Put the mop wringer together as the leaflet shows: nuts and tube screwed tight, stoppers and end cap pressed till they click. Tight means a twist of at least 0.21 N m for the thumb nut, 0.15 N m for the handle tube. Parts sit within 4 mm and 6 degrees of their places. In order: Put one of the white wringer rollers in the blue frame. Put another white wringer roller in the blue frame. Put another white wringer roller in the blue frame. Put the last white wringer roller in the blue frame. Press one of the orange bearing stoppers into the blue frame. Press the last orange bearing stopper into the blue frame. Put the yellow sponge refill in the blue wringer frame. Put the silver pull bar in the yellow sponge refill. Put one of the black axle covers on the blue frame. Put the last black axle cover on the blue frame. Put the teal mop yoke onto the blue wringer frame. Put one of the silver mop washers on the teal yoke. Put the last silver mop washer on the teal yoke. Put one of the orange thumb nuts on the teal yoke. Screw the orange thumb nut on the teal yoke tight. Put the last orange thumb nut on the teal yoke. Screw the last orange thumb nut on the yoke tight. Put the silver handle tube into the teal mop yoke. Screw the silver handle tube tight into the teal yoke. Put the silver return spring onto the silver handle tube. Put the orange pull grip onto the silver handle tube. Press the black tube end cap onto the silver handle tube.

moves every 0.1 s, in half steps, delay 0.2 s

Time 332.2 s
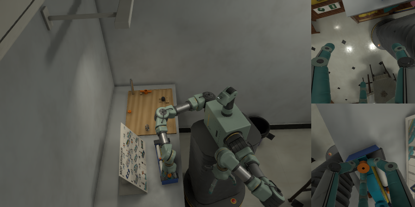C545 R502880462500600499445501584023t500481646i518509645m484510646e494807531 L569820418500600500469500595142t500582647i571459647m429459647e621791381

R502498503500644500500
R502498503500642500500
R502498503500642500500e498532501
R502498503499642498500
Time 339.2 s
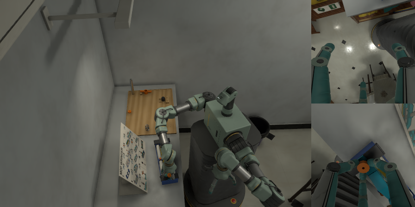C545 R502881462500600499464501593023t500480646i517510646m483509646e494808531 L570820418500600500469500595142t500582647i571459647m429459647e621791381

R502498503500650500500
R502498503500650500500
R502498503500650500500
R502498503499650498500e500536500
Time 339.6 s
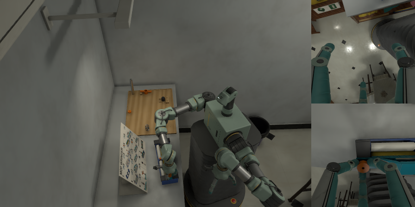C545 R502881462500600500548500588023t500480646i517509646m483509646e494813532 L570820418500600500469500595142t500582647i571459647m429459647e621790381

R502498503501650497500
R502498503501650497500
R502498503502650499500
R502498503502650499500e505540497
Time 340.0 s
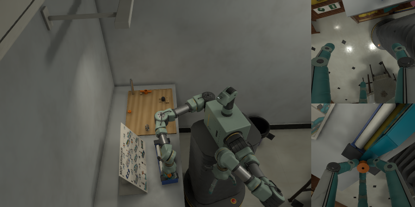C545 R502881462500600499600500508023t500479646i517509646m483508646e493819532 L570820418500600500469500595142t500582647i571459647m429459647e621791381

R502498503500650500500
R502498503500650500500t500511495i485493492m515494492
R502498503500650500500
R502498503499650498500
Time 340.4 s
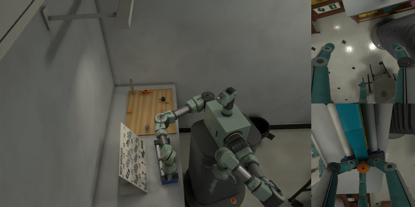C545 R502881462500600500577499437023t500480646i517509646m483508646e494824532 L570820418500600500469500595142t500582647i571459647m429459647e621791381

R504498502499650498500
R504498502499622498500
R504498502502576499500
hold
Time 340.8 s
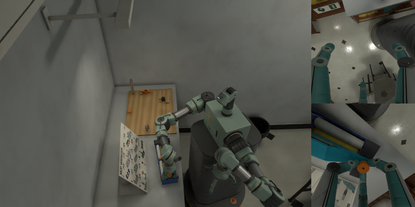C545 R502881462500600499501499400023t500480645i517510646m483509646e495830532 L569820418500600500469500595142t500582647i571459647m429459647e621791381

R501498502500510500500
hold
hold
R502496503500492500500t500507497i488494494m512494494
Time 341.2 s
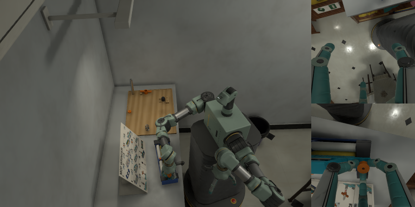C545 R502881462500600500468500405023t500480645i517510646m483510646e495833532 L570820418500600500469500595142t500582647i571459647m429459647e621791381

R502496503500478500500t500502499i496498498m504498498
R501496502500446500500t500499500i501500500m499500500e501494497
R501496502498410501500t500498500i502500500m499501500
R501496502498380501500t500497500i503501500m498502500
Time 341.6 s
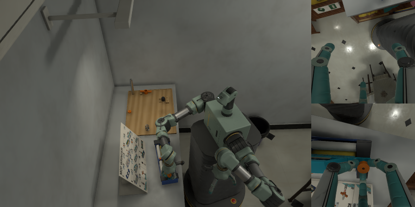C545 R502881462500600500472500404024t500480645i517511646m482509646e495832532 L569820418500600500469500595142t500582647i571459647m429459647e621791381

R502496503498362501500t500496500i504501500m498503500
R502496503501354502500t500498500i503501500
R501496502501352502500t500498500i503502500m498502500
R501498502498350501500t500498500m498502500
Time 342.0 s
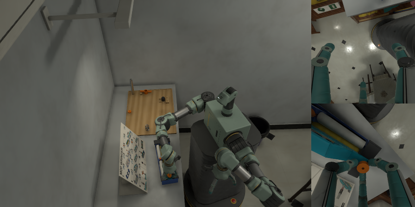C545 R502881462500600499542499409032t500476646i520512646m479511646e494827532 L570820418500600500469500595142t500582647i571459647m429459647e621791381

R501498502500350500500t500498501i502501500
R501498504498350501500t500498501
R501496504498350501500
R502496503500350500500e501472497
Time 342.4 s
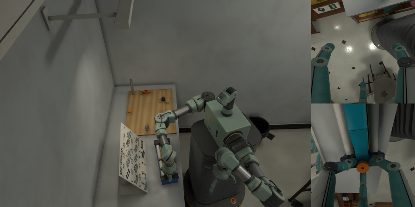C545 R502881462500600500597500474037t500474646i523514646m477513646e493820532 L570820418500600500469500595142t500582647i571459647m429459647e621791381

R501496502500350500500m499500500
R501496502500350500500
R501498502498350501500
R502498503498350501500
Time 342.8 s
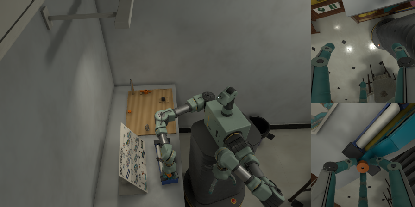C545 R502881462500600500587500549038t500473646i523514646m477514646e493816532 L570820418500600500469500595142t500582647i571459647m429459647e621791381

R502498503498350501500
R502496503498350501500
R501496502498350501500
R501496502498350501500e504486492
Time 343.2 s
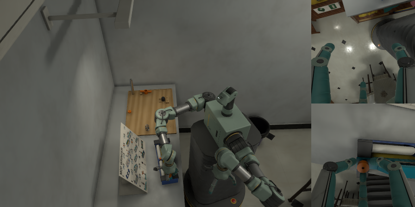C545 R502881462500600500508500600038t500473646i523514646m476514646e494809531 L570820418500600500469500595142t500582647i571459647m429459647e621791381

R501498502498350501500
R501498502498350501500
R501498504499350503500
R502496503501350502500
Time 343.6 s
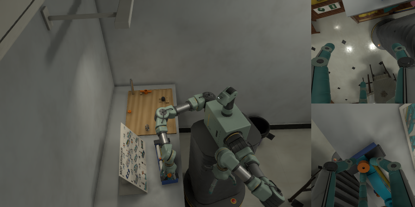C545 R502881462500600499428501569038t500473646i523514646m476514646e494806531 L570820418500600500469500595142t500582647i571459647m429459647e621791381

R501496504501350502500t500504500i497498500m503499500
R501496502500350500500t500505500m503498500
R501498502500358500500t500505500i497498500m503498500
R501498502498400501500t500505500i496498500m503498500
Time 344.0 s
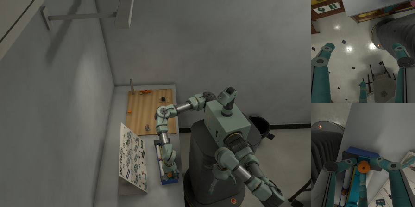C545 R502881462500600500400500500037t500474646i523513646m477513646e495803530 L570820418500600500469500595142t500582647i571459647m429459647e621791381

R502498503500446500500m503498500
Rt500499500i496498500m504498500
Rt500502499i499499499m501500499
Rt500506498i495497498m505497498
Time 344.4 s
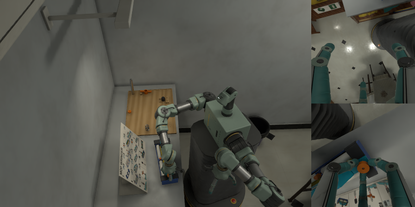C545 R503881462500600499420500440027t500479647i519511646m480511646e496801530 L570820418500600500469500595142t500582647i571459647m429459647e621791381

R501498502t500509496i490495495m509495495
Rt500509496i489494495m511494495
hold
R501496502498526501500i489494495
R501496502498572501500t500509496m511495495
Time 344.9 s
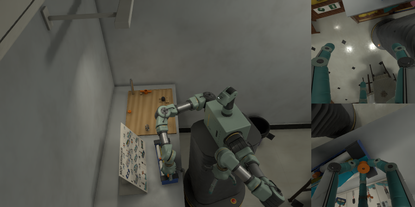C545 R502881462500600500421500438024t500481646i517510646m482510645e496801529 L570820418500600500469500595142t500582647i571459647m429459647e621791381

R501496502500614500500e495522503
R501496502500638500500i488494494m511494495
R499496503500648500500t500510496i487493494m512493495
R499498503500650500500t500511495i486492492m514493493
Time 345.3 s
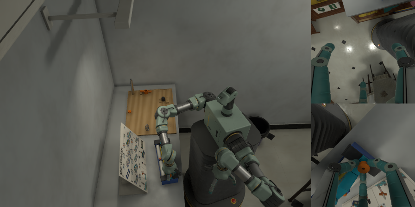C545 R503881462500600500401500487024t500481646i517510646m482510645e495804530 L570820418500600500469500595142t500582647i571459647m429459647e621791381

R501496504499650498500t500512495i485492492m514493493
R501498504499650498500
R501498504500650500500
R502498503502650499500
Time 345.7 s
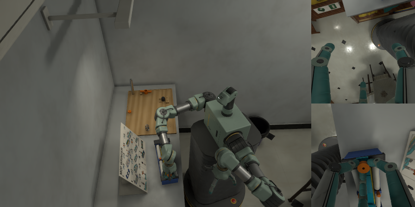C545 R502881462500600499426501567023t500481646i518509646m483510645e494807531 L570820418500600500469500595142t500582647i571459647m429459647e621791381

R502498503502650499500
R502498503500650500500
R503498505500650500500
R503496505500650500500e498530501
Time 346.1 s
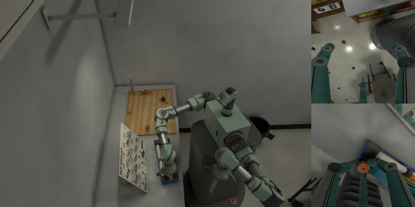C545 R502881462500600500494501600023t500481646i518509646m483510645e494809531 L570820418500600500469500595142t500582647i571459647m429459647e621790381

R503498505501650497500
R503498505501650497500
R503498505502650499500
R503498505502650499500
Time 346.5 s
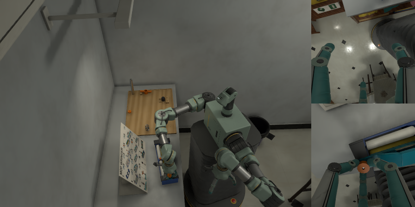C545 R502881462500600499580500561023t500481646i518509646m483510645e493815532 L570820418500600500469500595142t500582647i571459647m429459647e621791381

R502498503500650500500e502536499
R502498503500650500500
R502498503499650498500i484494492
R504498502499650498500
